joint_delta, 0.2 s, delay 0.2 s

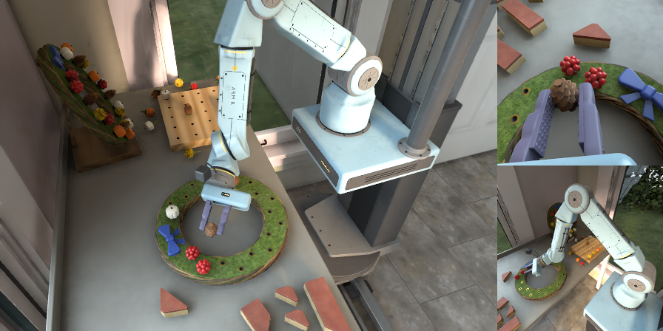R joints -7 46 16 121 129 54 -20, 567 282 92, 53 73 -44, 83 -55 8, 26. Torso joints 509. Base. Camera 644 758 724, -25 -68 -69, -94 34 0

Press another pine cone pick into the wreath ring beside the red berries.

R443553512498585647426474 B500500500
